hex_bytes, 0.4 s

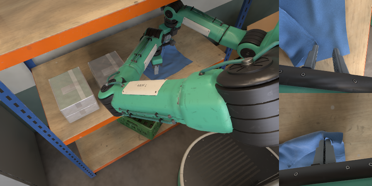R 98 730 873, -9 98 17, 84 -2 55, 2. L 25 772 700, 1 100 1, 20 1 -98, 33. Camera 1412, -6 81 58, 100 7 0

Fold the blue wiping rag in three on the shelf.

800800800800800800FFF7E875B8317FB805599B43
